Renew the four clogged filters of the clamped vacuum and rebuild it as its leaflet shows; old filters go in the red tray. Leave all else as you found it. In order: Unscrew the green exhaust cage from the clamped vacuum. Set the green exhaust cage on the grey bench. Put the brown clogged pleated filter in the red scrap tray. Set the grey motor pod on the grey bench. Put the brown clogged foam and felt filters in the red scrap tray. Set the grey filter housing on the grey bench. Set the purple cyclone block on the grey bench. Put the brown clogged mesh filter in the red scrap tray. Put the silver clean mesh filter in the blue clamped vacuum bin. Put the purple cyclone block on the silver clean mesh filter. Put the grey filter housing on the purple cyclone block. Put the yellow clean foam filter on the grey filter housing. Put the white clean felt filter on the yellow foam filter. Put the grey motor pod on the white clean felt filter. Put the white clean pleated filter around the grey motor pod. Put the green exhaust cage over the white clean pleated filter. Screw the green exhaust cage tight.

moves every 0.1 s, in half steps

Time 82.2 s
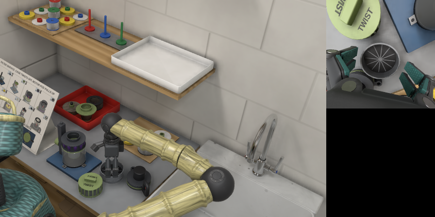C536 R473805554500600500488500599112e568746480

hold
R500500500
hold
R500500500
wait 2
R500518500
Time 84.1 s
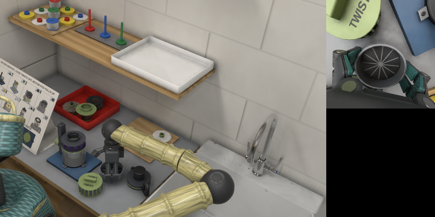C536 R474813555500600500488500599099e569750481

R496446502500506500500
R486420507500512500500e486460505
R475406511500514498500e477452517
R465404516500514498500e470446524
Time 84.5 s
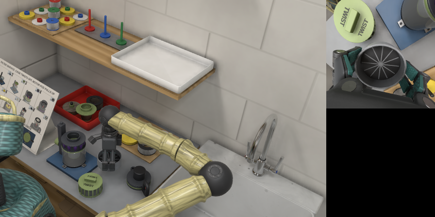C536 R470795556500600501497499600099e566741482

R455406519500514500500e464442532
R447412521498514500500e458440537
R439422522500516500500e451442543
R424434525500516500500e445446551
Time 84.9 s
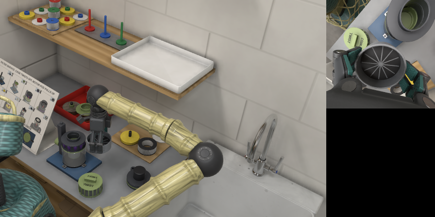C536 R458776561500600500509500600099e556728490

R416448529500514500500e438448558
R408470532500514500500e434456564
R406488532502514500500e432462564
R418504529502512500500e441474554
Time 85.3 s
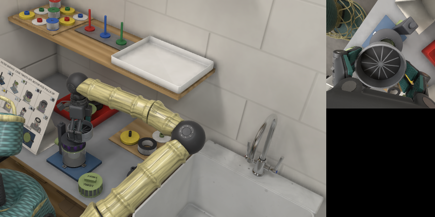C536 R437770568501600500519500598099e541718504

R439512520502510502500e457486541
R467514510
R490512503
hold
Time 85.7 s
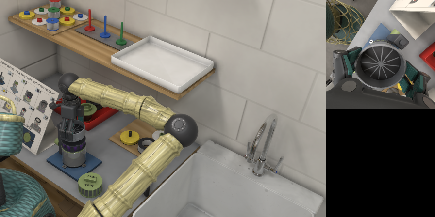C536 R431773570500600500523500597099e535716510

hold
hold
R502512498
R504524498
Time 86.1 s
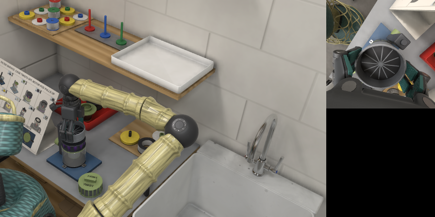C536 R431775570500600500523500597099e535716510

R502526498
R500520498
R498510500
hold
